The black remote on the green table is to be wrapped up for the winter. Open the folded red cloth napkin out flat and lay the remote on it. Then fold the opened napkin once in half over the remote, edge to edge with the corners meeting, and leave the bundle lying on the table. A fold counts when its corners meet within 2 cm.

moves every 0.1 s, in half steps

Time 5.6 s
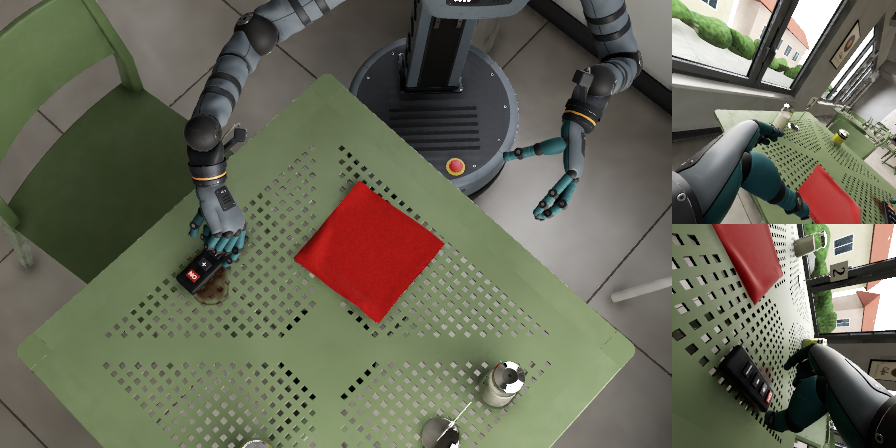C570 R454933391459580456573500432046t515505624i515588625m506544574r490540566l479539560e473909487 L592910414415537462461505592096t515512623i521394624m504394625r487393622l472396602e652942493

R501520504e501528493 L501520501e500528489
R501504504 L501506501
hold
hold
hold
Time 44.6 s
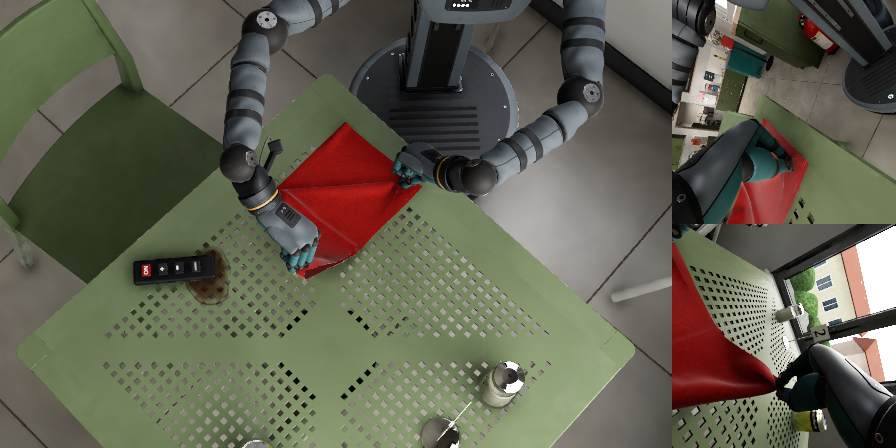C570 R493919379496587451591483462000t512542624i520551626m506545563r490543556l478542551e479883474 L544945429462591482543500410000t515457625i516445627m506455563r490457556l478459551e619905455

hold
L501492501
L503480500
L504470501
L504466501
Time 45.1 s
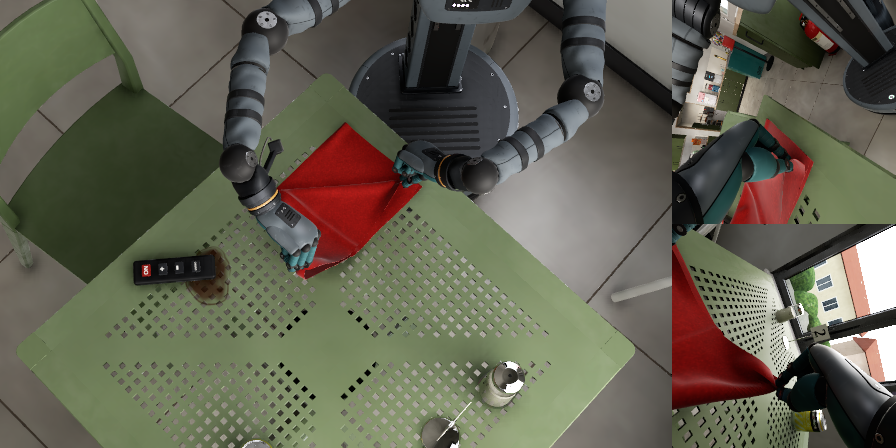C570 R493919379496587451591483462000t512542624i520551626m506545563r490543556l478542551e479883474 L544941429462591482543500410000t515457625i516445627m506455563r490457556l478459551e619903455

L504466501
L504470501
L504478501e494482497
Le496488499
hold
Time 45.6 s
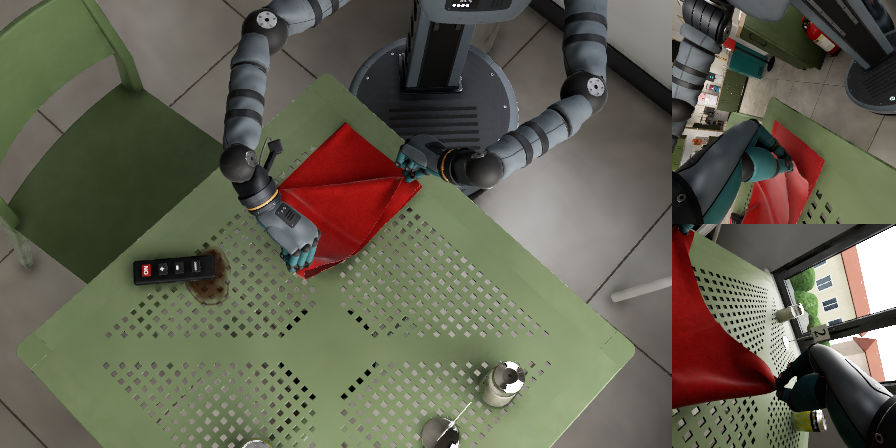C570 R493919379496587451591483462000t512542624i520551626m506545563r490543556l478542551e479883474 L544935428462591482543500410000t515457626i516445627m506455563r490457556l478459551e619899454

hold
L503498503
hold
hold
hold
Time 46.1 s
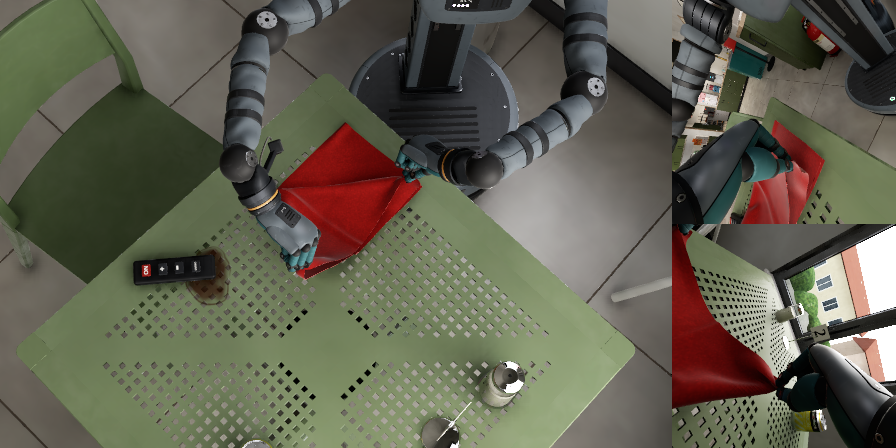C570 R493919379496587451591483462000t512542624i520551626m506545563r490543556l478542551e479883474 L544935428462591482543500410000t515457626i516445627m506455563r490457556l478459551e619899454

hold
hold
hold
hold
hold
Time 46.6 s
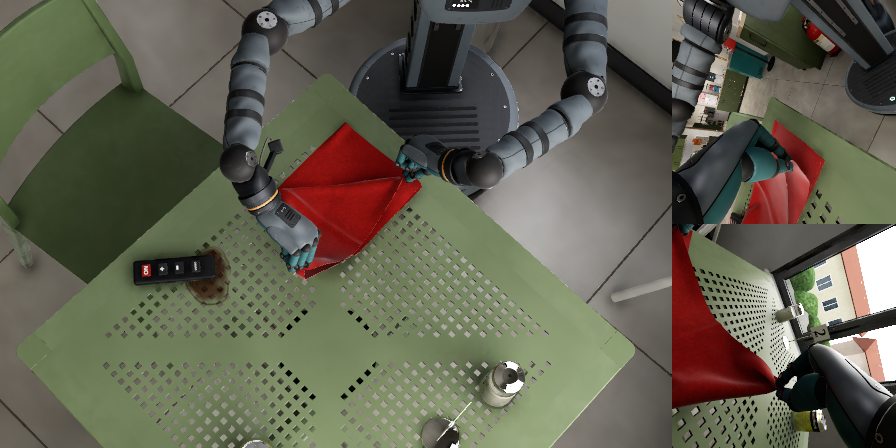C570 R493919379496587451591483462000t512542624i520551626m506545563r490543556l478542551e479883474 L544935428462591482543500410000t515457626i516445627m506455563r490457556l478459551e619899454

hold
hold
hold
hold
hold
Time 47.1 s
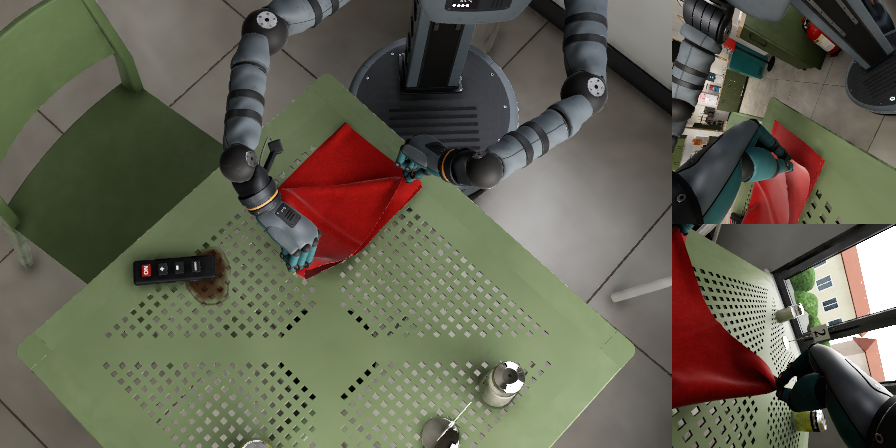C570 R493919379496587451591483462000t512542624i520551626m506545563r490543556l478542551e479883474 L544935428462591482543500410000t515457626i516445627m506455563r490457556l478459551e619899454

hold
hold
hold
hold
hold
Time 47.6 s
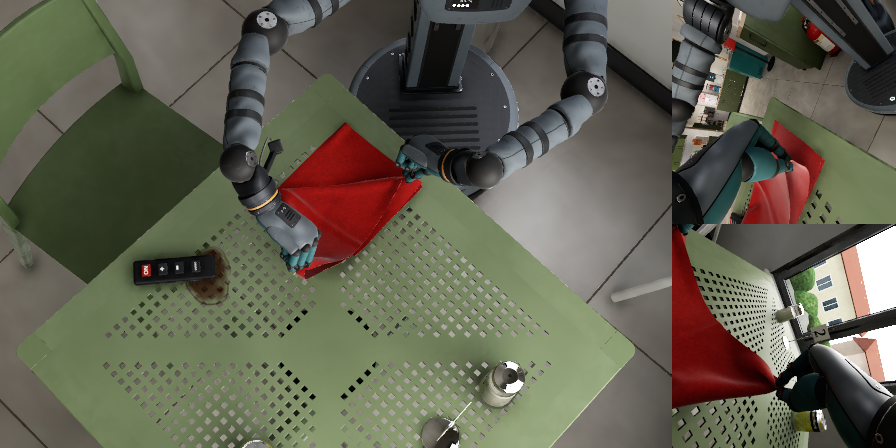C570 R493919379496587451591483462000t512542624i520551626m506545563r490543556l478542551e479883474 L544935428462591482543500410000t515457626i516445627m506455563r490457556l478459551e619899454

hold
hold
hold
hold
hold
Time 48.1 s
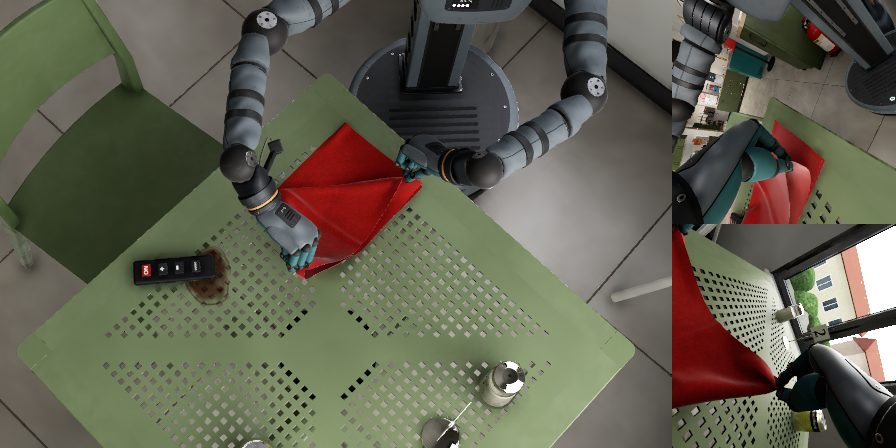C570 R493919379496587451591483462000t512542624i520551626m506545563r490543556l478542551e479883474 L544935428462591482543500410000t515457626i516445627m506455563r490457556l478459551e619899454

hold
hold
hold
hold
hold
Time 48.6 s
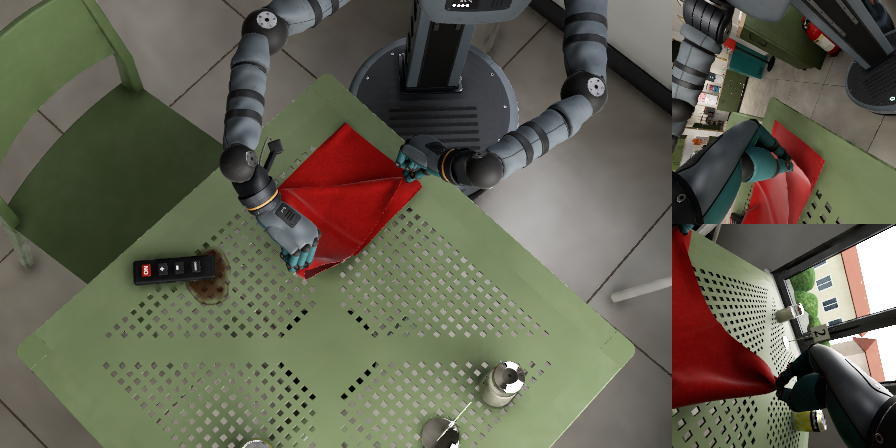C570 R493919379496587451591483462000t512542624i520551626m506545563r490543556l478542551e479883474 L544935428462591482543500410000t515457626i516445627m506455563r490457556l478459551e619899454

hold
hold
hold
hold
hold
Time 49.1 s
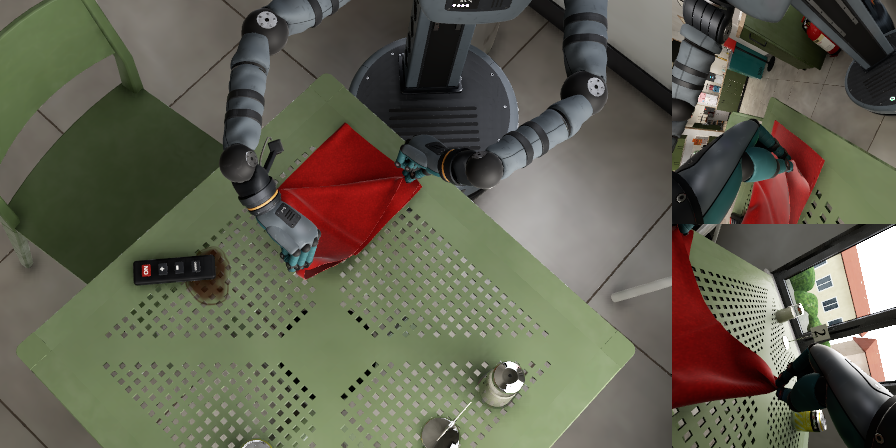C570 R493919379496587451591483462000t512542624i520551626m506545563r490543556l478542551e479883474 L544935428462591482543500410000t515457626i516445627m506455563r490457556l478459551e619899454

hold
hold
hold
hold
hold
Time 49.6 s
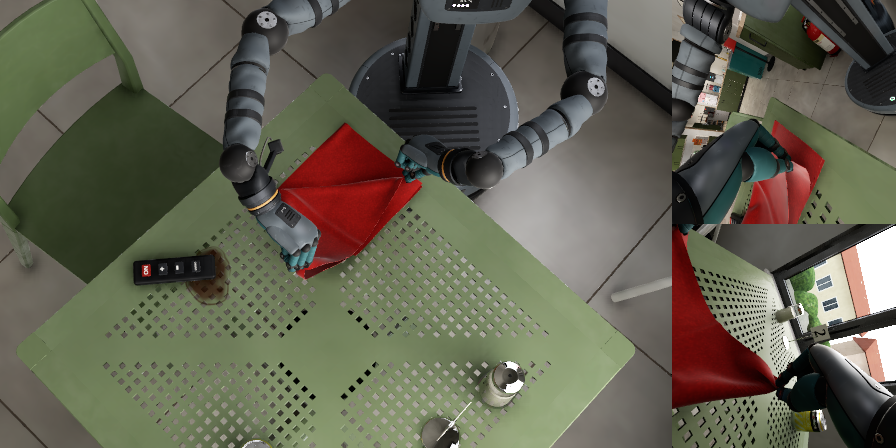C570 R493919379496587451591483462000t512542624i520551626m506545563r490543556l478542551e479883474 L544935428462591482543500410000t515457626i516445627m506455563r490457556l478459551e619899454

hold
hold
hold
hold
hold
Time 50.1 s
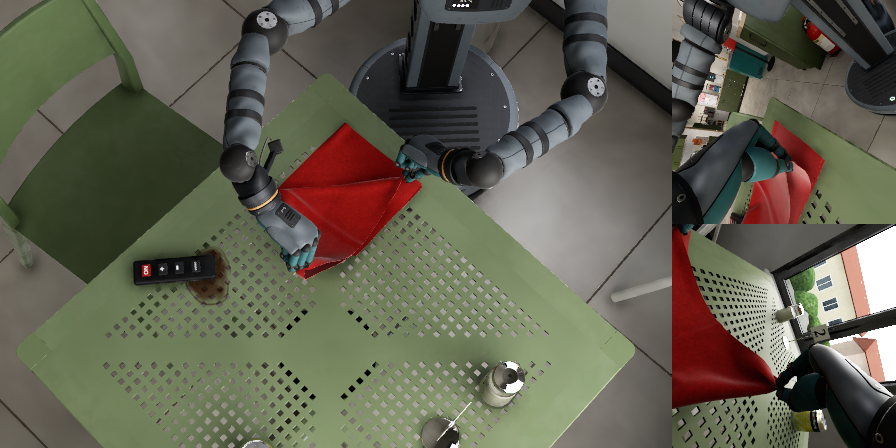C570 R493919379496587451591483462000t512542624i520551626m506545563r490543556l478542551e479883474 L544935428462591482543500410000t515457626i516445627m506455563r490457556l478459551e619899454

hold
hold
hold
hold
hold
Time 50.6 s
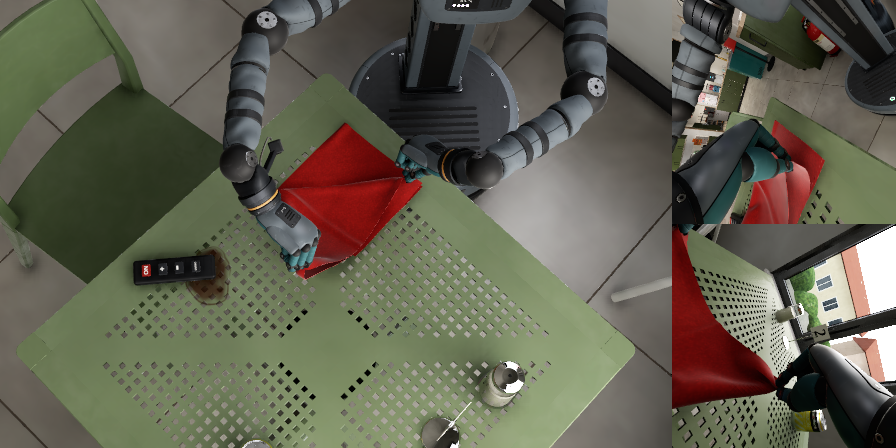C570 R493919379496587451591483462000t512542624i520551626m506545563r490543556l478542551e479883474 L544935428462591482543500410000t515457626i516445627m506455563r490457556l478459551e619899454

hold
hold
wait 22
R506484503496504499500 L503482503499494501500
R506468500493510496500 L507462501497488503500
R507456499491514494500 L508448500494482503500
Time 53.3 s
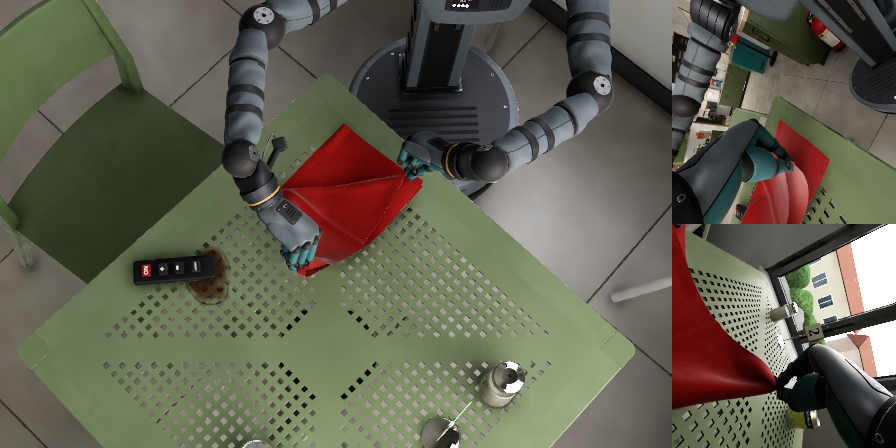C570 R493915378495586448589480459000t511542624i520551626m506545563r490543556l478542551e478883476 L545930428462590478548499412000t515457626i516445627m506455563r490457556l478459551e622898454

R510450496490514493500e497482509 L510440498494480503500
R510446493490514493500 L511430497496480504500e524464498
R511440491490514493500 L516426496496480504500e525458503
R513438490490514493500 L516424496494480506500
R514436489490514493500 L514424494494480506500
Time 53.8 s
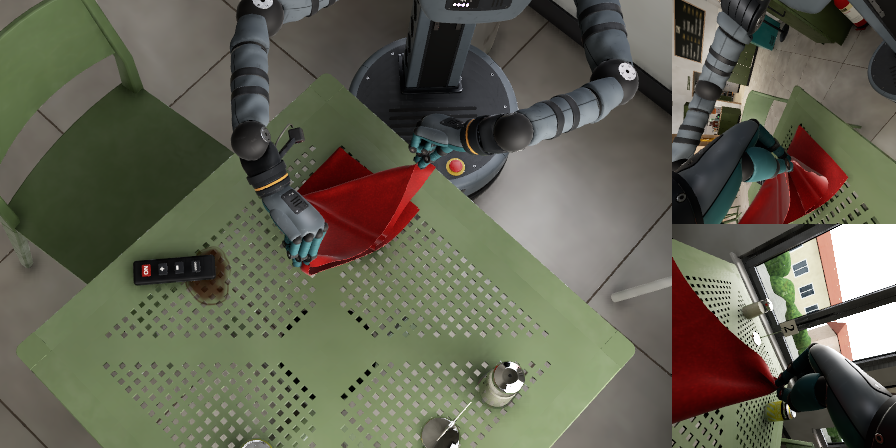C570 R495899375493581442581471449000t511542624i520551626m506545563r490543556l478542551e477877478 L548910426464587467564498423000t515457626i516445627m506455563r490457556l478459551e630888454

R515436487489512492500 L515424493494480506500
R514436486489512492500 L518424493494480506500
R515436484489514492500 L520424494494480506500
R518436484489514492500 L520426491493480507500
R520438483489512492500 L523428488494480509500e516462513
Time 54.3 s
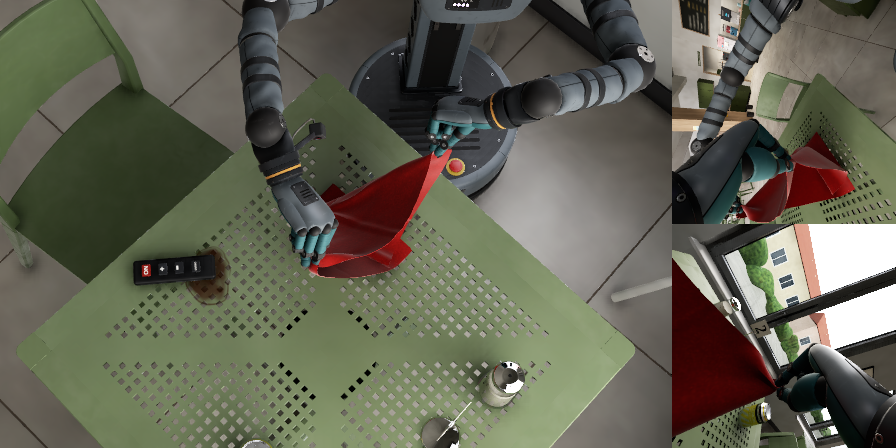C570 R499881370492575435571459443000t511542624i520551626m506545563r490543556l478542551e480872477 L553889422466583456578498437000t515457626i516445627m506455563r490457556l478459551e634879456

R518438479489512492500e528474486 L523426488494482509500
R520442477489512492500 L525426488494482509500
R521440479489514492500 L525428488494482509500
R522444477489514492500 L528430486493480510500
R522444474489512492500 L528430486492482509500
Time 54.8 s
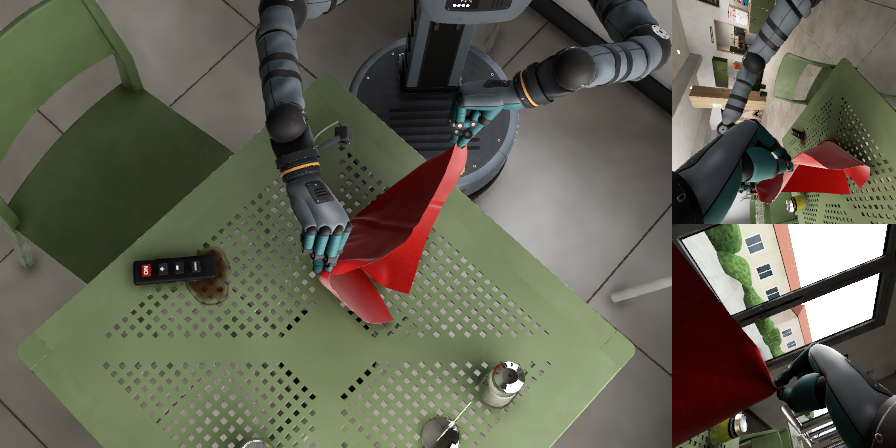C570 R504865362489569428561447440000t511542624i520551626m506545563r490543556l478542551e487865473 L560869417468578446588502452000t515457626i516445627m506455563r490457556l478459551e638869460

R524446473487510490500 L531432483493482510500
R524448473487512490500 L532434484493482510500
R524452473490512490500 L534434483492482511500
R524454476487510490500 L534438483492482511500e506474514
R524464479487510490500 L531448483493484513500e507478513
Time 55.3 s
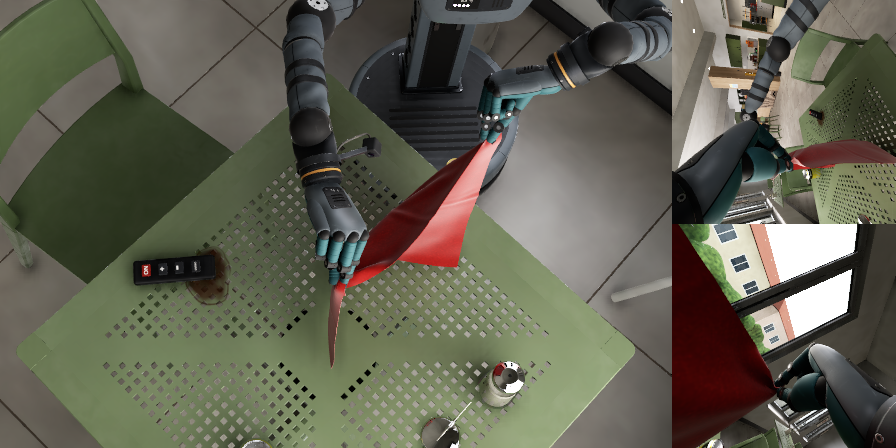C570 R510852353488562422549435441000t511542624i520551626m506545563r490543556l478542551e498861466 L568851411471571436594509467000t515457626i516445627m506455563r490457556l478459551e640861464

R518470481490510490500 L527456487493484513500
R515476484490510490500 L521466490493486510500
R513482490490508493500 L518476493494488509500
R508490497493504496500 L510486498
L504494501497498503500
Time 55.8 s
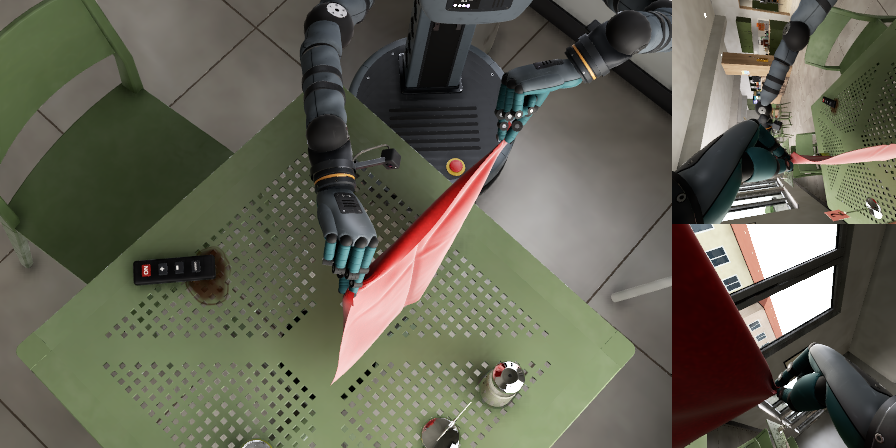C570 R513847349487557419540428443000t511542624i520551626m506545563r490543556l478542551e506860463 L572844408472566430596515476000t515457625i516445627m506455563r490457556l478459551e642859466

hold
L501502504500500500500
hold
hold
R503500508
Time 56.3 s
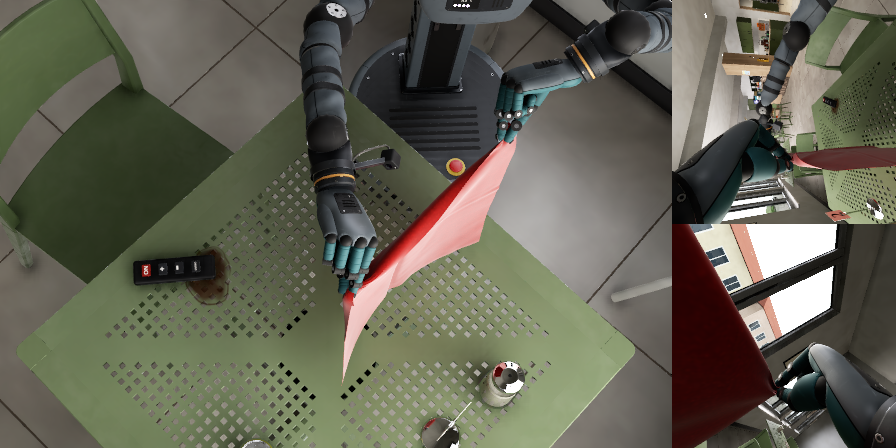C570 R513847349487557419541428443000t511542624i520551626m506545563r490543556l478542551e505861463 L572844408472566430596515476000t515457625i516445627m506455563r490457556l478459551e643859466

hold
L503500503
hold
R503500506
L501500504
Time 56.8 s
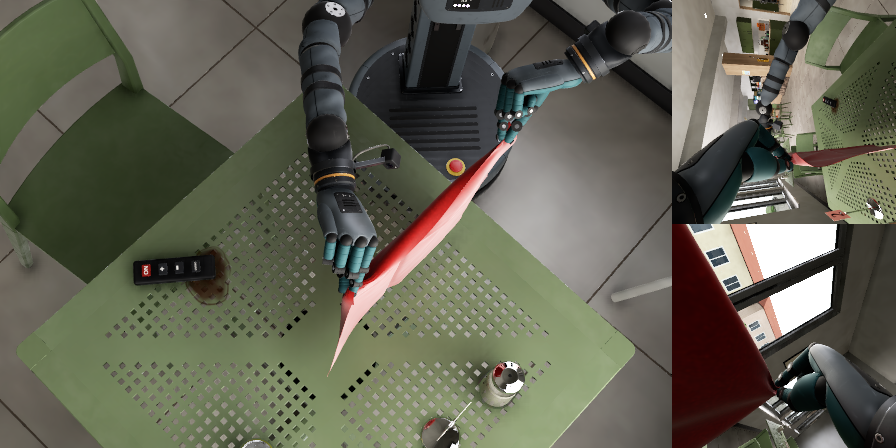C570 R513847349487557419541428443000t511542624i520551626m506545563r490543556l478542551e505860463 L572844408472566430596515476000t515457625i516445627m506455563r490457556l478459551e643860466

hold
hold
hold
hold
hold
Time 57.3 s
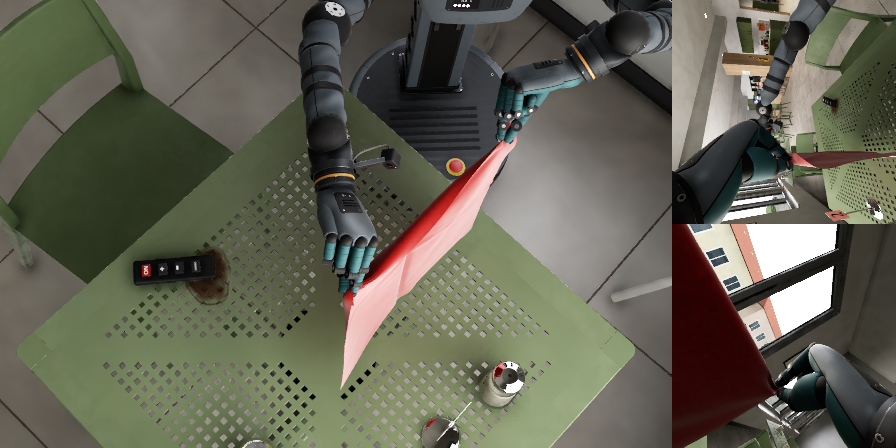C570 R513847349487557419541428443000t511542624i520551626m506545563r490543556l478542551e505860463 L572845408472566430596515476000t515457625i516445627m506455563r490457556l478459551e643860466

hold
hold
hold
hold
hold
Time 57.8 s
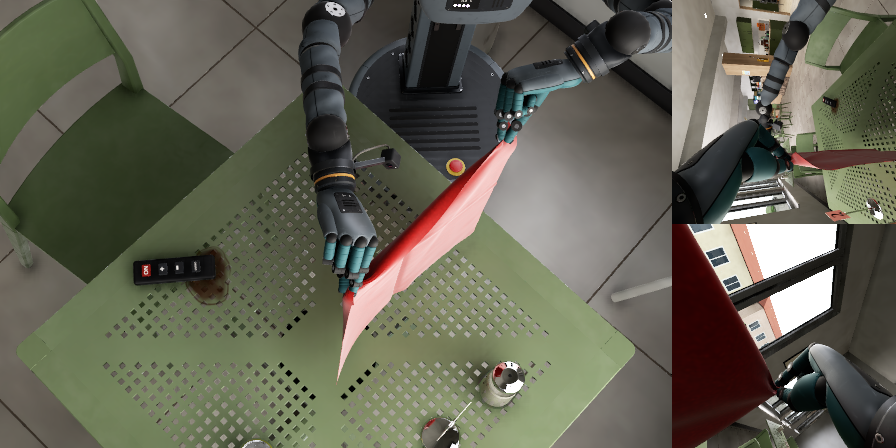C570 R513847349487557419541428443000t511542624i520551626m506545563r490543556l478542551e505860463 L572845408472566430596515476000t515457625i516445627m506455563r490457556l478459551e643860466

hold
hold
hold
hold
hold
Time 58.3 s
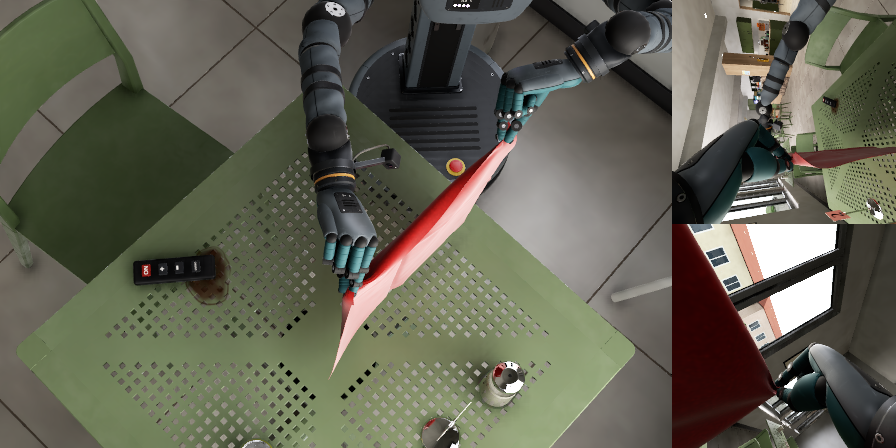C570 R513847349487557419541428443000t511542624i520551626m506545563r490543556l478542551e505860463 L572845408472566430596515476000t515457625i516445627m506455563r490457556l478459551e643860466

hold
hold
hold
hold
hold
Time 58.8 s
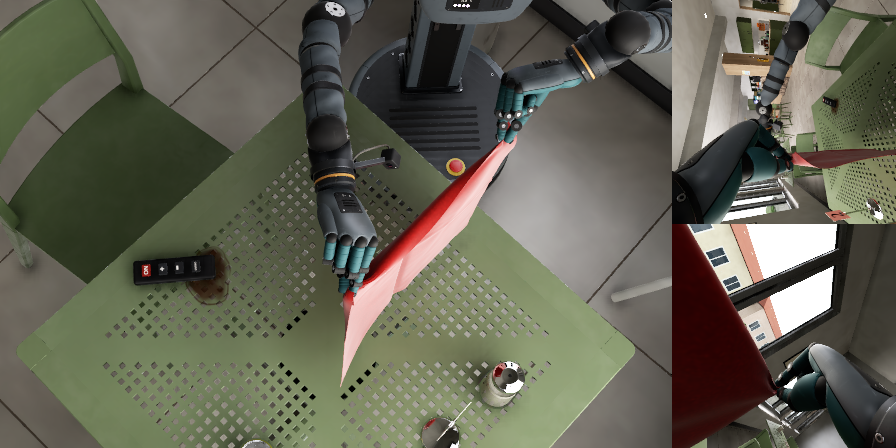C570 R513847349487557419541428443000t511542624i520551626m506545563r490543556l478542551e505860463 L572845408472566430596515476000t515457625i516445627m506455563r490457556l478459551e643860466

hold
hold
hold
hold
hold
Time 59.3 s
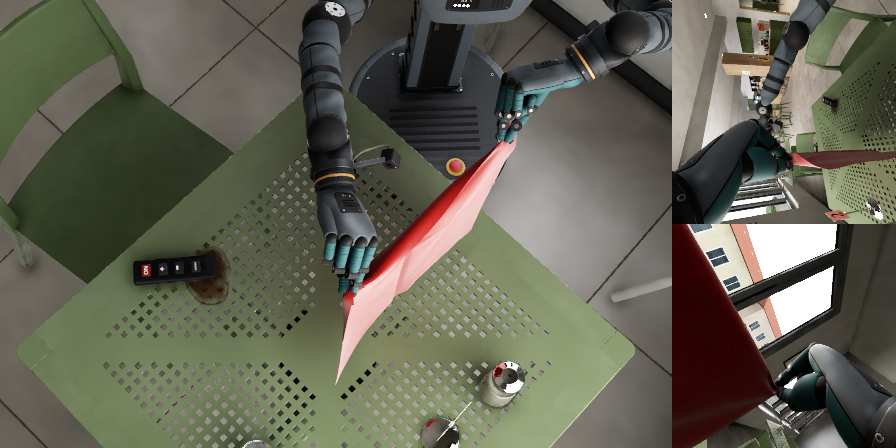C570 R513847349487557419541428443000t511542624i520551626m506545563r490543556l478542551e505860463 L572845408472566430596515476000t515457625i516445627m506455563r490457556l478459551e643860466

hold
hold
hold
hold
hold
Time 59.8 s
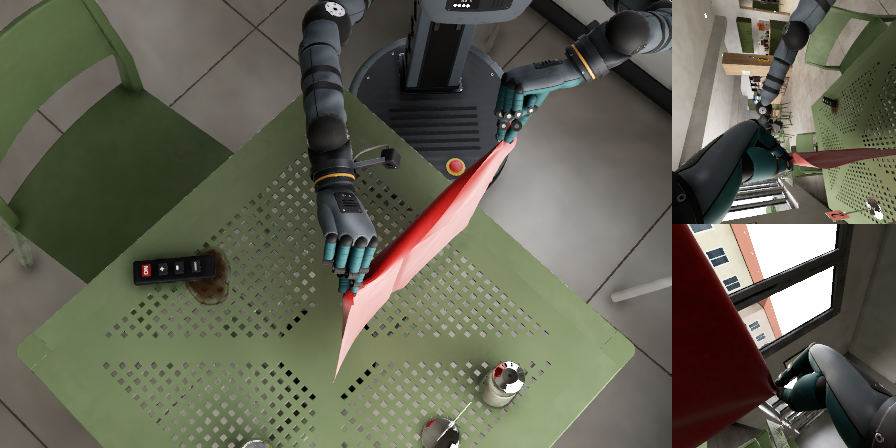C570 R513847349487557419541428443000t511542624i520551626m506545563r490543556l478542551e505860463 L572845408472566430596515476000t515457625i516445627m506455563r490457556l478459551e643860466

hold
hold
hold
hold
hold
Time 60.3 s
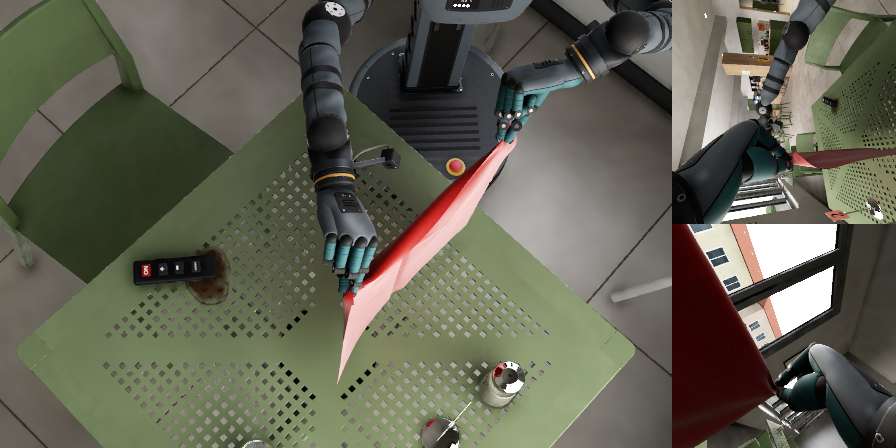C570 R513847349487557419541428443000t511542624i520551626m506545563r490543556l478542551e505860463 L572845408472566430596515476000t515457625i516445627m506455563r490457556l478459551e643860466

hold
hold
hold
hold
hold
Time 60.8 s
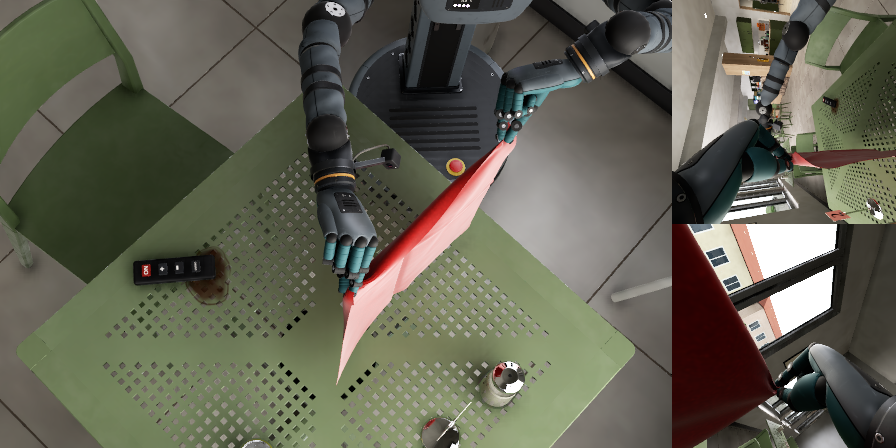C570 R513847349487557419541428443000t511542624i520551626m506545563r490543556l478542551e505860463 L572845408472566430596515476000t515457625i516445627m506455563r490457556l478459551e643860466

hold
hold
R501502507 L501502504
R499514510503500503500 L499516507501502499500
R494528514506500503500 L493530510504504496500
R486540523506500503500 L483542520503506494500
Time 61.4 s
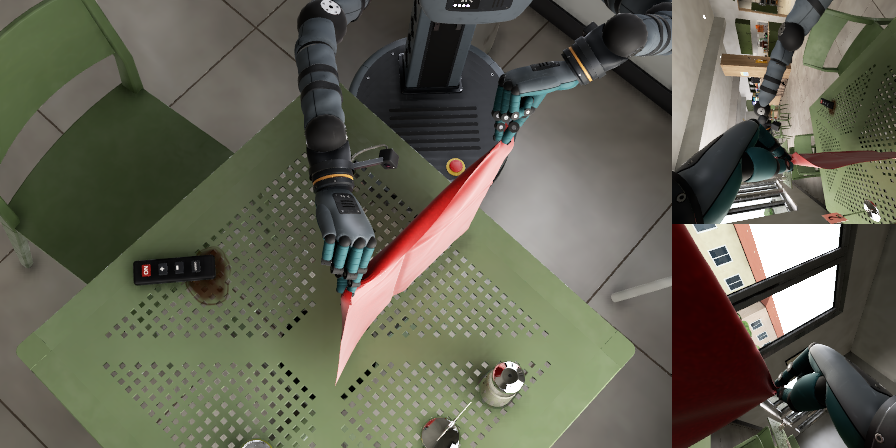C570 R512850350487559420541430442000t511542624i520551626m506545563r490543556l478542551e502860465 L572848409472567431596514475000t515457625i516445627m506455563r490457556l478459551e644861465

R475548531507500504500e454494530 L473548530503508494500
R465548541509498506500e448500536 L464550540506508494500
R461548546509498506500e444514534 L459550544506508494500
R459550547509498503500e442528533 L457552544504508493500
R461550546509498503500e447534532 L457552544503508494500
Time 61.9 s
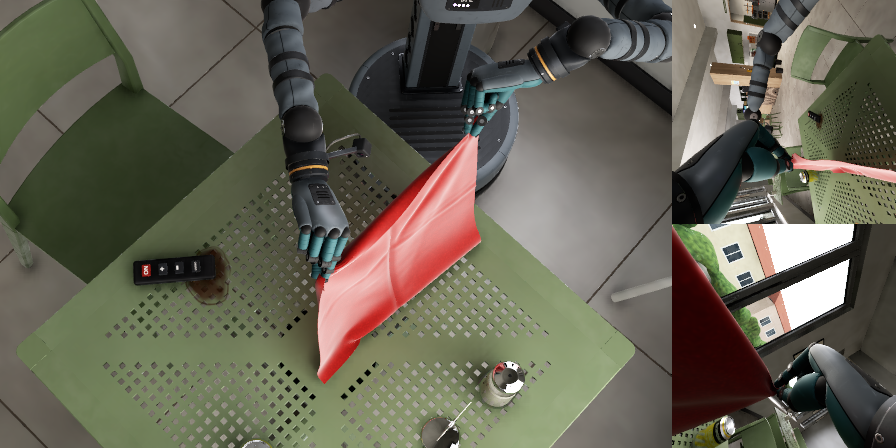C570 R502864360485564424545436437000t511542624i520551626m506545563r490543556l478542551e486862476 L561862419471571436594509468000t515457625i516445627m506455563r490457556l478459551e645866463

R462550544507498504500 L459552544504508496500
R462550544509498506500 L462552544506508494500
R462550544509498506500 L459550544506510494500e486508492
R462550544507498504500 L457552544504510496500
R462550544509498503500 L458552546504508496500
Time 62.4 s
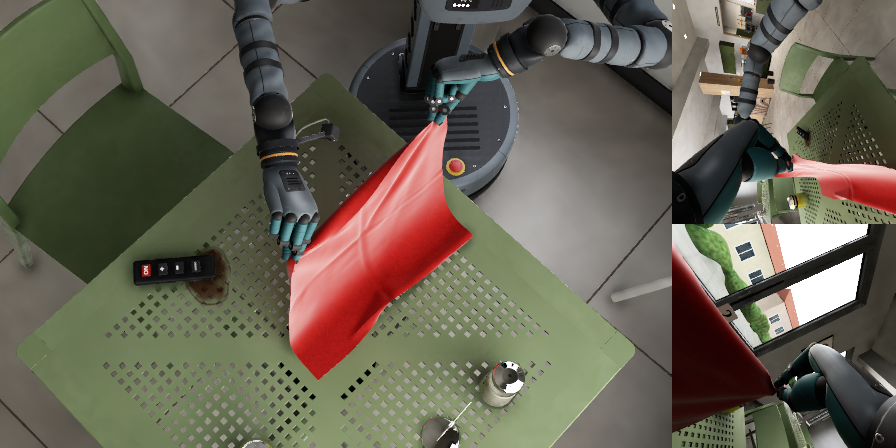C570 R490879372484568429548442434000t511542624i520551626m506545563r490543556l478542551e474870486 L549877431470575441592506461000t515457625i516445627m506455563r490457556l478459551e642869461

R462550544510498504500 L459552544504508496500
R461552543509498506500 L461552543504510496500
R461552543509498506500 L461554543504510496500
R461552543509498503500 L459554544504508496500
R464552543509498503500 L459552544503508494500
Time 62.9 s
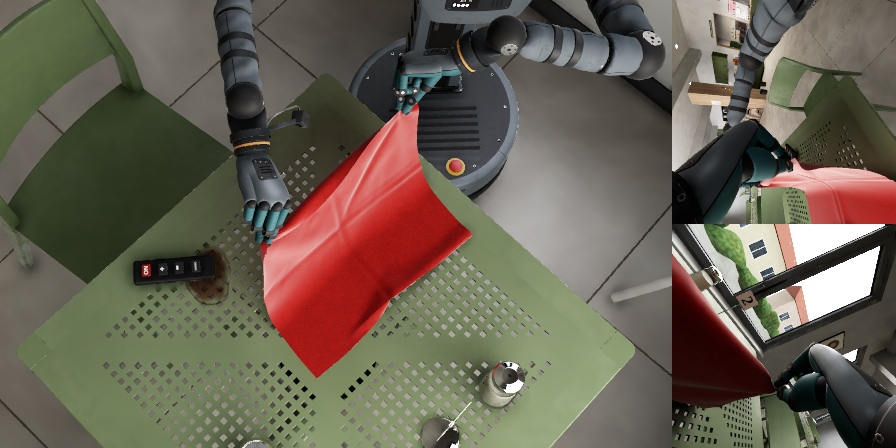C570 R479893384482573434552450431000t511542624i520551626m506545563r490543556l478542551e467880497 L538892443469579447589503454000t515457625i516445627m506455563r490457556l478459551e635872458

R462552541507498504500 L461554543504510496500e465508490
R462552541509498506500 L462554541504510496500
R462552541510498504500 L462554541504510496500
R462552541509498503500 L459554541504510496500
R464554540507500504500 L461556540504508496500
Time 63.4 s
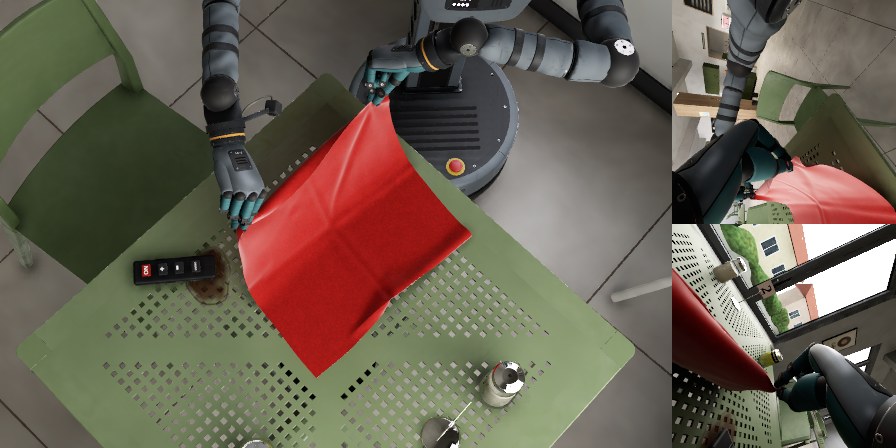C570 R467909395481577439555457428000t511542624i520551626m506545563r490543556l478542551e463889506 L526907455469582453584501446000t515457626i516445627m506455563r490457556l478459551e625875456

R464554540509498506500 L462556541503508497500
R464554540510498504500 L462556541503510497500e458504500
R464554540509498503500 L464556540503510497500e455500503
R465556539509498503500 L465558539504510499500e453514502
R465556539507498504500 L465560539506510497500e450540499
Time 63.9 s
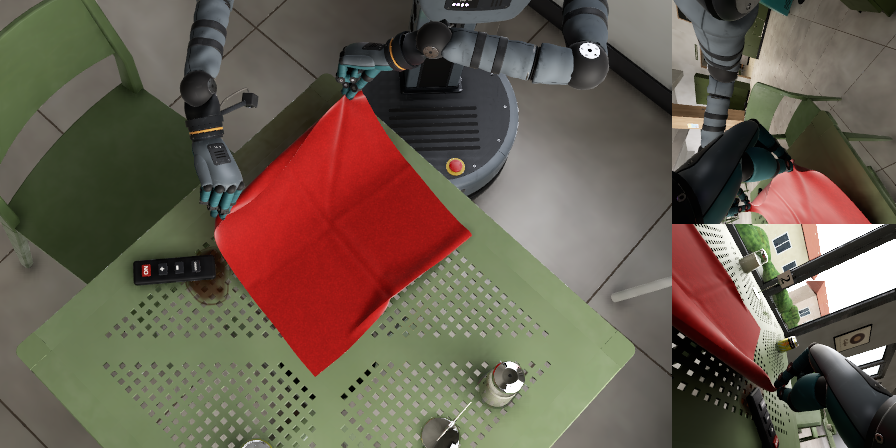C570 R457925405479581445557465426000t511542624i520551626m506545563r490543556l478542551e463895513 L515924466468585458579500439000t515457626i516445627m506455563r490457556l478459551e613878456

R466556537507498504500 L464560537504510496500
R468558536509498503500 L466560537503510497500
R471554533510498504500 L469556534504510499500e455556506
R475546529507498504500e500500500 L473550530504508499500e465570507
R482538524507498504500 L479540524503508497500e472554509
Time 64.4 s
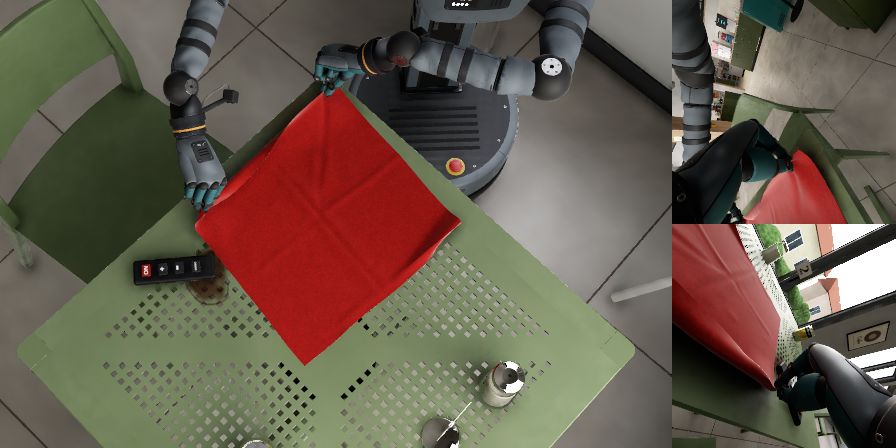C570 R448940414477584451560472425000t511542624i520551626m506545563r490543556l478542551e463897517 L506940475467588465573500432000t515457626i516445627m506455563r490457556l478459551e601892457

R487528519507500504500 L486528517501508499500e480540509
R494512511504500501500 L494514511e489528506
L500504506e494510503
hold
hold
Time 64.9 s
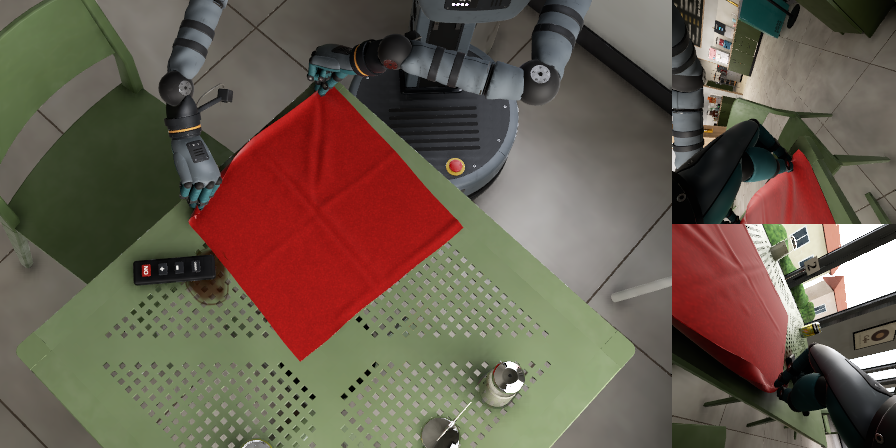C570 R446944417477585453561475424000t511542624i520551626m506545563r490543556l478542551e463897517 L503944477467588467571500429000t515457626i516445627m506455563r490457556l478459551e599898458

hold
hold
R503496500 L503498500
R504494499
L503498500
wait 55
R497498506501500501500t505509497i499488495m500500501r500500501l500500501 Lt502484494i503516494r500500501l500500501
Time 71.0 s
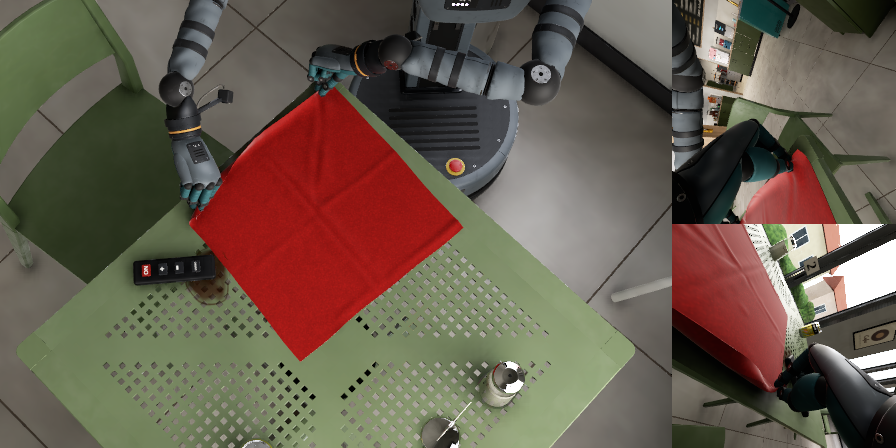C570 R446944416477585453561475424000t511542624i520551626m506545563r490543556l478542551e463897516 L504944477467588467571500430000t515457626i516445627m506455563r490457556l478459551e599898458

R493500510503500503500t504491501i497506500m500499505r500499504l500500503 Lt501499498i501503498m500500503r500501502l500500503
R490500513504502507500t504471501i496530501m500501507r500497509l501498506 L501498501t500516499i499488499m500503507r500501505l501502507
R486500517506504508500t505464501i497532500m500499509r500498505l501497507 L501496501t500521499i498483499m500501508r500502505l500502505
R485498521509504508500t502470500i497532499m500500507l500499503 L501492504t500522499i498482499m500501508l500501503
R480496523509504508500t500485499i498515498r500500502l500500502 L501488504t500512500i499490500r500500502l500500502
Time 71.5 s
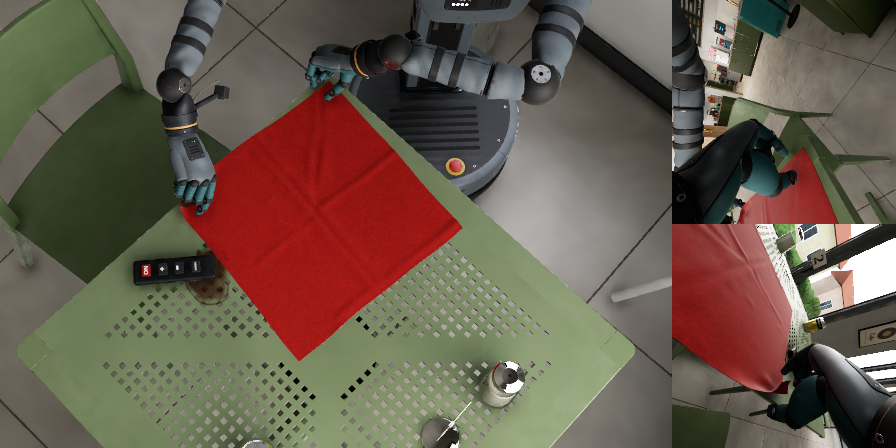C570 R442944420471586458560483422038t515510625i516582626m506544572r490540563l479539558e463897518 L503943477467588467571500430017t515475625i515430625m506457571r490459561l478461557e599897458

R478496526507504510500i499507499m500500502l500500502 L501480501t500504500i500497500r500500502
R478498526506502508500l500500502 L503470500r500500502
R478494523504500504500r500500502 L510462496496502504500i500501500r500500502l501500501
R478490523l500499501 L518458487493502507500r500500502
R485480519e499500501 L535456467492502511500l500500501e547472487
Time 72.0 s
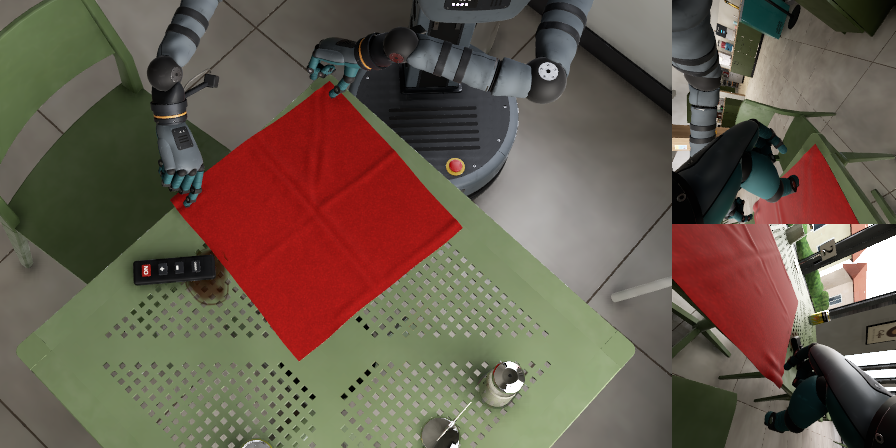C570 R435943426466586463560490420047t515505624i515588625m506544574r490540566l478540559e463898521 L505935475464586465570500429022t515479625i515427625m506457574r490459564l479460559e601894457

R489472511501502501500 L552458450490502513500e572466484
R493466496503510503500 L566466439489502511500r500501501e580486487
R496462479503516503500 L569474433490502510500
R500464460504522501500 L570482429493502507500r500501501
R499470446506526503500 L570488426494502506500
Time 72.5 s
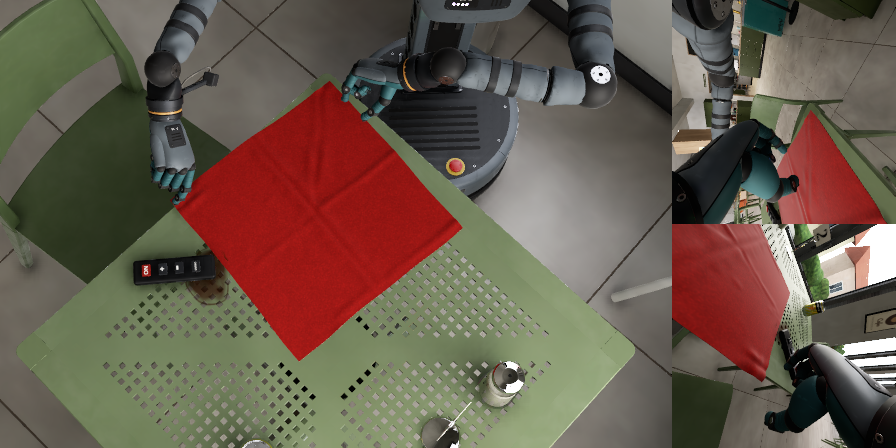C570 R432935423461587470550493414047t515505624i515588625m506544574r490540566l478539560e462895517 L521926457454579458569501427022t515479625i515427625m506457574r490460566l478460559e624892454

R501474434503526506500 L571492427496504504500
R504480428503526506500 L571496427497502503500
R506486425503526506500 L570498426499502501500
R508492426501526507500 L569502427499502499500e534510508
R508498426500526508500e533476409 L569504427501502496500
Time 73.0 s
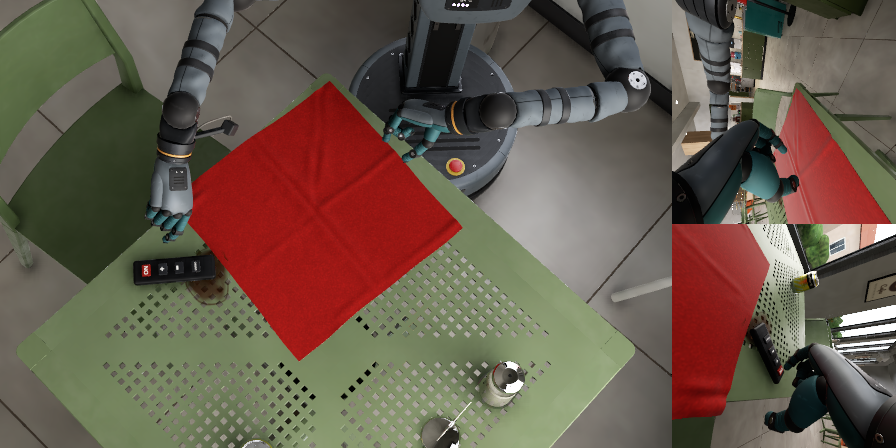C570 R432931403451586484528498404047t515505624i515588625m506544574r490540566l478539560e466888496 L540925436451577458567502426022t515479625i515427625m506457574r490460566l478460559e639898456

R508502429502526510500e544476406 L570506426503502494500
R509504436502526510500 L569514427506502491500
R509510448499524510500 L567520429507502490500
R507514462499522510500 L560526436507502490500
R505514477499518510500 L553534446508502489500
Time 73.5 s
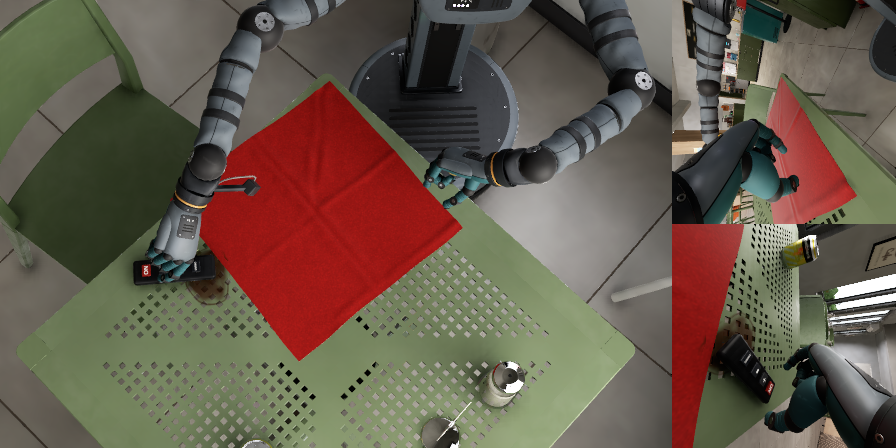C570 R433933387442582497505500400047t515505624i515588625m506544574r490540566l478539560e478885475 L558930416456582464565501424022t515479625i515427625m506457574r490460566l478460559e640899456

R506508491499510507500 L538538461507502490500
L521534479506500491500
L508520494504500493500
R503496506500500500500
L503500503499500499500
